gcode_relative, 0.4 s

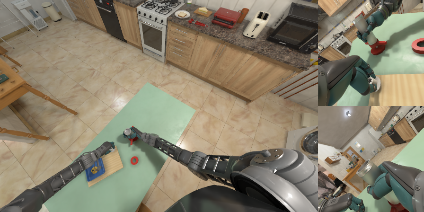R 479 112 920, 19 96 -20, 98 -19 0, 0, tips 16 41 121, 22 59 122, 5 50 123, -12 56 118. L 463 257 837, 2 1 -100, -50 86 0, 15, tips 15 -30 124, 24 -59 125, 6 -61 125, -10 -40 62. Base. Camera 214 -32 1739, 38 -23 -90, -51 -86 0

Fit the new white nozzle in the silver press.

T2 G91 G1 X0.0 Y-0.1 Z14.0 A0.0 B0.0 C0.0 S0.6
T2 M100 (ring) 0.0 -1.0 -3.6
